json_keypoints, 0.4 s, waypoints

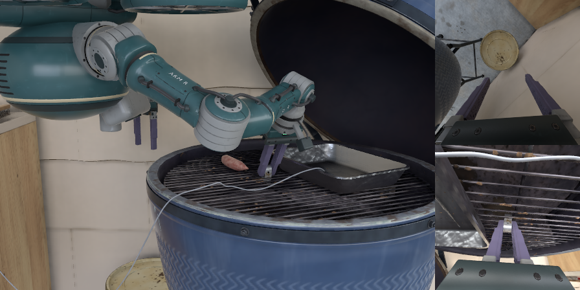R 347 -275 854, 18 47 -86, -93 37 1, 17. L 362 260 826, 0 0 -100, 0 100 0, 80. Camera -412 -945 1142, 65 72 -22, 74 -67 0
{"right": {"points": [325.7, -331.3, 957.5, 364.1, -281.5, 853.7, 329.9, -268.0, 854.0]}, "left": {"points": [361.9, 259.7, 946.2, 362.0, 309.7, 826.2, 362.0, 209.7, 826.2]}}

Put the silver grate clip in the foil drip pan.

{"right": {"points": [325.0, -331.8, 972.9, 361.2, -280.3, 869.6, 332.6, -269.1, 869.8]}, "left": {"points": [362.0, 259.6, 946.2, 362.0, 309.6, 826.2, 362.0, 209.6, 826.2]}}
